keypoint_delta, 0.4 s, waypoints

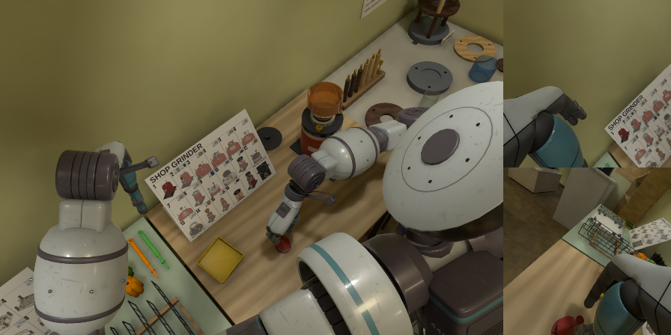R 9 1096 427, 0 100 0, -74 0 -67, 15, tips 22 33 153, 23 83 154, 9 54 93. L -342 699 411, 0 100 0, 45 0 -89, 119, tips 21 14 152, 30 -130 154, 6 -130 154. Base. Camera 1208, -7 85 53, 100 9 0

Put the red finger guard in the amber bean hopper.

R500530500503500504497500498t500499500i500500500m500500501 L499500501501500499501500499 B500500500
